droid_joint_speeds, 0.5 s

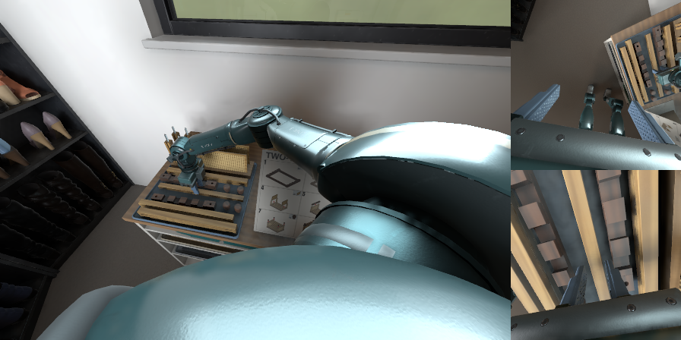R joints 75 21 -104 57 -91 66 1, 563 -164 45, 0 0 -100, 60 -80 0, 30. L joints 121 28 -106 72 116 -97 43, 526 169 436, 0 0 -100, 0 -100 0, 110. Torso joints 421. Base. Head -42 47. Camera 88 -53 608, 51 -46 -73, -67 -74 0

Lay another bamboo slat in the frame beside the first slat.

[-0.08, -0.05, -0.01, -0.11, -0.01, -0.06, -0.05, 0.72, 0.00, 0.00, 0.00, 0.00, 0.00, 0.00, 0.00, 0.00, 0.000, 0.000, 0.000, 0.000, 0.00, 0.00]
